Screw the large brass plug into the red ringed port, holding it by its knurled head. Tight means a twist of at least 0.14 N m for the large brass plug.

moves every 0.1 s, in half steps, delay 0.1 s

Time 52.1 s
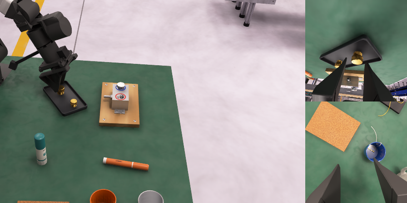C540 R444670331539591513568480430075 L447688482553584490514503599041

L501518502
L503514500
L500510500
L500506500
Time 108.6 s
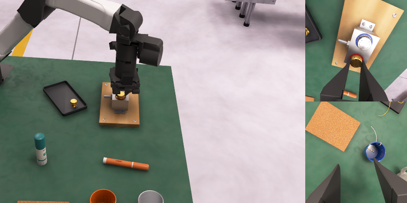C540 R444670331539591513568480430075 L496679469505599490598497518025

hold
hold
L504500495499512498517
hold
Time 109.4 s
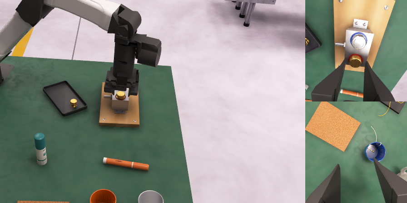C540 R444670331539591513568480430075 L496679469503599491600497503042

L493470498
L492452499500502493500
L490438497498500484500
L489432498496500475500
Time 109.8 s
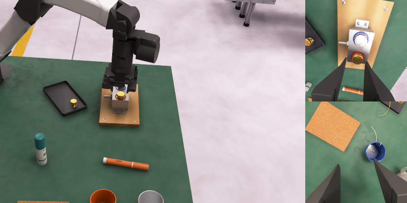C540 R444670331539591513568480430075 L495673469507599490600494502042

L487438502496498468500
L485448504498496464500
L484456505498496464500
L481462504498496464500
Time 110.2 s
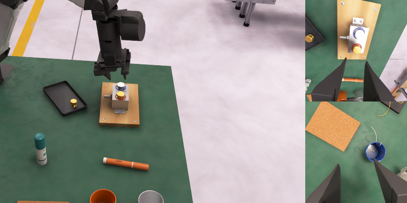C540 R444670331539591513568480430075 L492662469528595489596472504042

L479466506497496462500
L478472504496498465500
L478480504497498470500
L481488504498498474500
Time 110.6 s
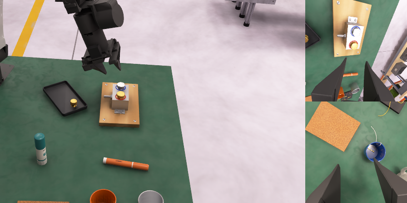C540 R444670331539591513568480430075 L489658470546588487589454506042

L484494505498498481500
L490498503499498488500
L496498501
hold
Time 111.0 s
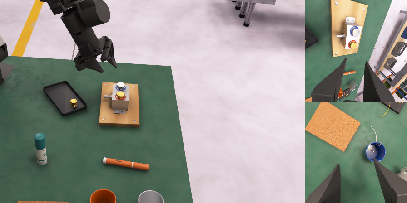C540 R444670331539591513568480430075 L486657471555582487583445508042

hold
hold
hold
hold
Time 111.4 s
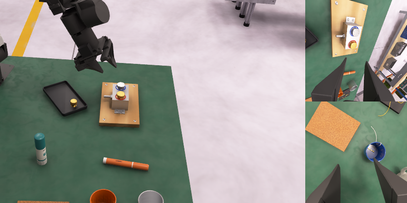C540 R444670331539591513568480430075 L486657471555582487583445508042

hold
hold
hold
hold
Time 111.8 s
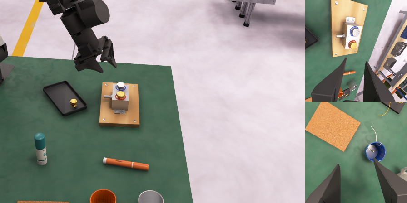C540 R444670331539591513568480430075 L486657471555582487583445508042

done
